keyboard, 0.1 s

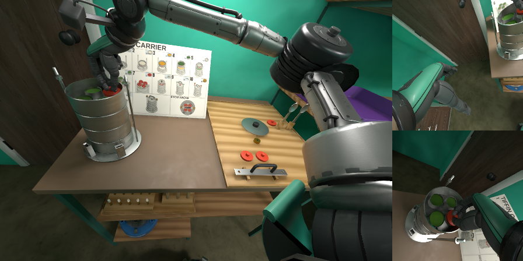R -210 195 373, -1 100 4, -90 -3 44, 3, tips 15 39 124, 24 55 125, 7 58 125, -10 43 56, -22 42 51. L -399 148 60, 0 100 0, 56 0 -83, 96, tips 15 12 123, 21 -106 124, 4 -106 125, -13 -107 122, -28 -104 102. Base. Head -35 29. Camera 396, 9 65 75, 99 -14 0

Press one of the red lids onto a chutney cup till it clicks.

R> f2 x3
